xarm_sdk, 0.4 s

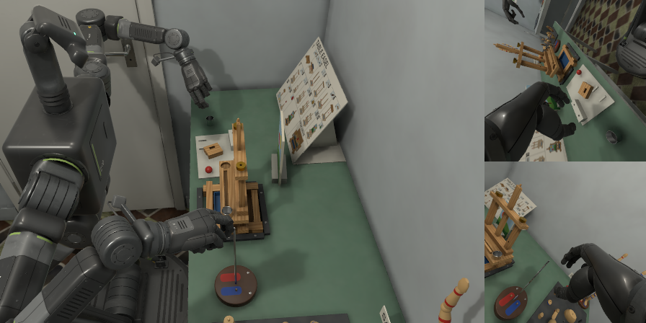R 370 -312 311, 39 18 -91, 82 38 42, 46, tips 15 16 124, 24 77 125, 6 77 125, -10 40 66, -21 39 59. L 330 375 166, 41 6 -91, -10 99 2, 42, tips 15 -19 124, 24 -75 126, 7 -76 125, -10 -40 66, -22 -39 59. Base. Camera 409 -800 1021, 3 71 -71, 100 -5 0
right.set_servo_cartesian([370.3, -312.4, 311.3, 154.9, 0.2, 115.0])
right.set_gripper_position(408)
right.move_thumb(14.6, 16.2, 124.4)
right.move_index(23.8, 77.2, 125.3)
right.move_middle(6.5, 77.4, 125.3)
right.move_ring(-9.6, 40.5, 66.1)
right.move_little(-21.4, 39.3, 59.4)
left.set_servo_cartesian([330.4, 375.1, 166.3, 178.8, 24.4, -174.7])
left.set_gripper_position(370)
left.move_thumb(14.7, -18.5, 124.4)
left.move_index(24.0, -74.8, 125.6)
left.move_middle(6.7, -75.7, 125.3)
left.move_ring(-9.7, -40.5, 66.1)
left.move_little(-21.5, -39.4, 59.5)
base.move(0.0, 0.0, 0.0)

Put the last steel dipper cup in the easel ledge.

right.set_servo_cartesian([370.1, -312.4, 311.4, 155.0, 0.2, 115.0])
right.set_gripper_position(405)
right.move_index(23.8, 77.4, 125.3)
right.move_middle(6.4, 77.4, 125.3)
right.move_little(-21.2, 39.4, 59.4)
left.set_servo_cartesian([340.3, 434.2, 86.9, 179.8, 28.6, -173.8])
left.set_gripper_position(368)
left.move_thumb(14.9, -19.2, 124.5)
left.move_middle(6.7, -75.8, 125.3)
left.move_ring(-9.8, -40.5, 66.2)
left.move_little(-20.9, -39.4, 58.8)
base.move(0.1, 0.1, 0.0)
